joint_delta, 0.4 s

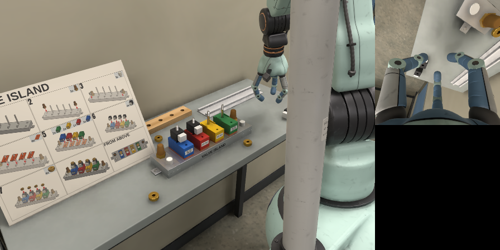R joints 33 12 127 -2 32 -27, 301 -226 110, 0 -11 -99, 100 -6 0, 45, tips 0 -30 146, 26 15 146, -27 15 147. Torso joints 280. Base. Camera -241 555 586, 66 -52 -54, -63 -78 -3

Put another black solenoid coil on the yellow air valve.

R598577457492447587499t500500500i500500500m500500500 B500500500
